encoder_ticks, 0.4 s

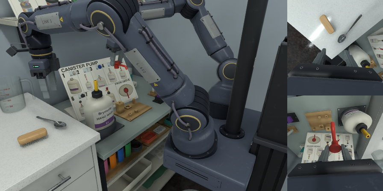R joints -19 41 33 76 -51 77 62, 521 31 324, 32 -3 -95, 7 100 -1, 36. L joints 20 25 14 71 -26 83 -146, 505 380 309, 0 0 -100, 63 -78 0, 58. Torso joints 528. Base. Camera -151 708 599, 54 -72 -43, -80 -60 -2
1836,2520,2424,2913,1462,2920,2757,36,2281,2330,2213,2852,1750,2990,388,58,528,0,0,2048

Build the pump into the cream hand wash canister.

1692,2675,2409,2685,1433,3002,2772,0,2280,2330,2213,2852,1750,2992,388,58,527,0,0,2048
